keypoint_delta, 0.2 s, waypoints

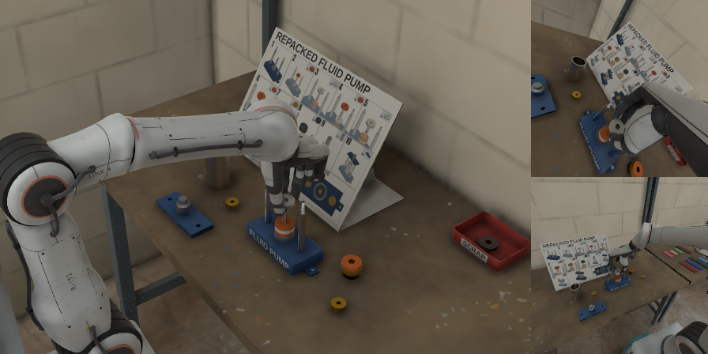R 37 974 1220, 1 100 3, 34 -3 94, 30, tips 21 40 177, 33 91 178, 8 92 178, -14 61 79, -31 60 72. Base. Camera 1104, 0 60 80, 100 0 0

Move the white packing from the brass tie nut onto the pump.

R500505500506499514496500487t500512497i499495499m500492497r500500500l501499500 B500500500
